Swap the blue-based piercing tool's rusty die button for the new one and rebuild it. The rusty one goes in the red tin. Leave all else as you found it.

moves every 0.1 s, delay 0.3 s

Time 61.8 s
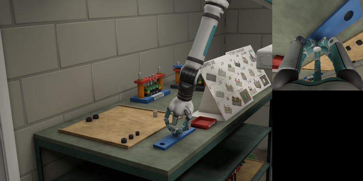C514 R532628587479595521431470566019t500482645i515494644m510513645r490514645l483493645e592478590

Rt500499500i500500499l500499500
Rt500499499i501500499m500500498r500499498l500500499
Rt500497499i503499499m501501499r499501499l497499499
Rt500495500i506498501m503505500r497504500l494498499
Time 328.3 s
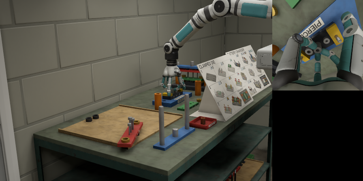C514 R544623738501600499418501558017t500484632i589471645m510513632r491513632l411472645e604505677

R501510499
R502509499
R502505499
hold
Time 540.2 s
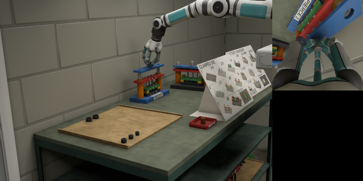C514 R512584762473593526433462564019t500481646i516494646m510513646r490513646l484494646e602505676

R502491496499499499500
R502491496
R502493496499500499500
hold
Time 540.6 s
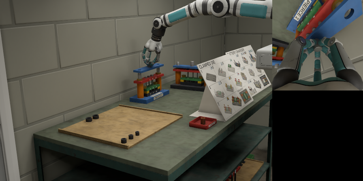C514 R512583761473593526432463563019t500481646i516494646m510513646r490513646l484494646e602505676

hold
R502494498
Rt500523486i468511474l533511473
hold
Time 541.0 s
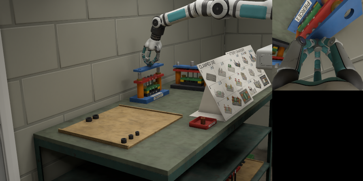C514 R512583761474593524432464564019t500481646i516494646m510513646r490513646l484494646e602507676

hold
hold
R504494497
R504494496
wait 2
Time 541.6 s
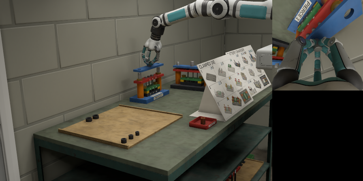C514 R512583761474593525432464564019t500481646i516494646m510513646r490513646l484494646e602507676

hold
R502496499
R502497500
R503499500
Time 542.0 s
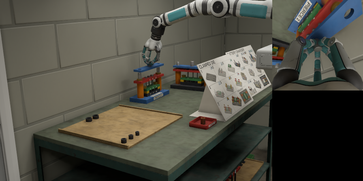C514 R512582760474593525432464564019t500481646i516494646m510513646r490513646l484494646e602505675

R503500499
hold
hold
hold
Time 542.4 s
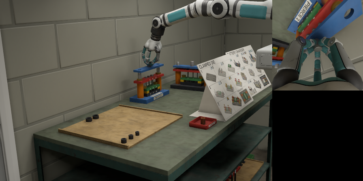C514 R512584761474593525432464564019t500481646i516494646m510513646r490513646l484494646e602507676

R503495498
hold
R503499499
R502503499
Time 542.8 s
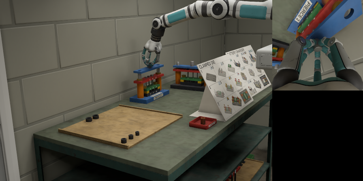C514 R512584761474593525432464564019t500481646i516494646m510513646r490513646l484494646e602508676

R503506498500500499500
R502508497500500499500
R502509497
R502507497l533512472
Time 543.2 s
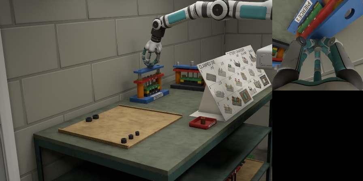C514 R512586761474593525432464564019t500481646i516494646m510513646r490513646l484494646e602509676

R503504497
R503503498
R503500498
hold
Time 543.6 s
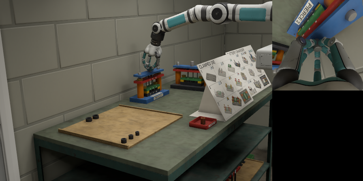C514 R512591761475594525432465564019t500481646i516494646m510513646r489513646l484494646e601513676

hold
R502498498t500517490i474508482m484480484r517480483l527510480
Rt500506497i491503495m494493495r506493495l510504494
Rt500499500i501500500m499500500r500499500l500499500
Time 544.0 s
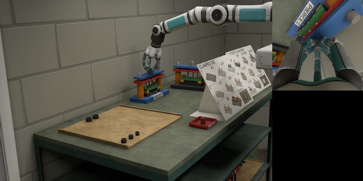C514 R512594761475594525432465564019t500481646i516494646m510513646r489513646l484494646e601514676

Rm500500499r500500499l499500500
Rm500500499r500500499
Rt500500499i500500499m500500499l500500499
Rt500497499i502499499m501501499r499501499l498499499
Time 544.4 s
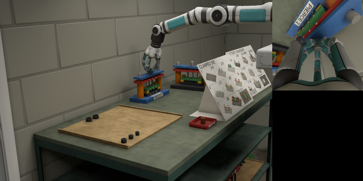C514 R512594761475594525432465564022t500480646i517494646m511515647r488515647l482494647e601515676

Rt500492500i507498500m504506499r496506499l493498499
R503500499m505507499r496507499l493498499
Rt500497501m504505500l495499501
Rm501502501r499502501
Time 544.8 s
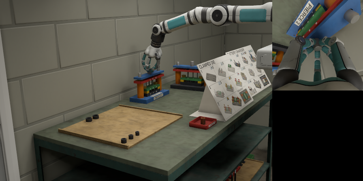C514 R512593761475594525432465564026t500479646i519494646m512516647r487516647l481493647e601515676

hold
hold
hold
R502491499t500498500i502499501m501501500r500501500l499500500
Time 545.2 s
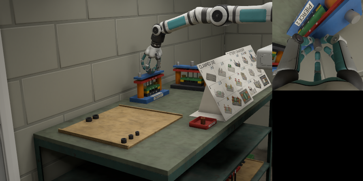C514 R512593761475594525432465564039t500473647i525492646m516522647r484523647l474492647e601516676

R502483498t500495500i506498501m503504500r497504500l495498500
R505476497t500492500i509497501m505507500r495506500l492497500
R508471495t500490500i510497500m506508500r494508500l490497500
R512465492499499499500t500489500i511497500m507509500r493509500l489497500
R517460488498499498500t500489500i511496500m507509500r493510500l489496500
